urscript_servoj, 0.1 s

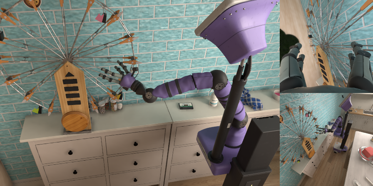R joints -99 28 -16 85 50 -51 63, 239 701 754, 64 71 31, 77 -60 -23, 126, tips 18 -74 146, 18 74 147, -18 74 147, -18 -74 147. Torso joints 546. Camera -872 765 1454, 77 -15 -61, -18 -98 2
servoj([-1.7286, 0.4894, -0.2818, 1.4800, 0.8811, -0.8977, 1.0915])
rq_move(0)
set_thumb([0.018, -0.074, 0.146])
set_index([0.018, 0.074, 0.147])
set_middle([-0.018, 0.074, 0.147])
set_ring([-0.018, -0.074, 0.147])
set_torso([0.546])

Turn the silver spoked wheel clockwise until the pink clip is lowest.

servoj([-1.7198, 0.4728, -0.2830, 1.3819, 0.9089, -0.8690, 1.0374])
set_thumb([0.018, -0.075, 0.147])
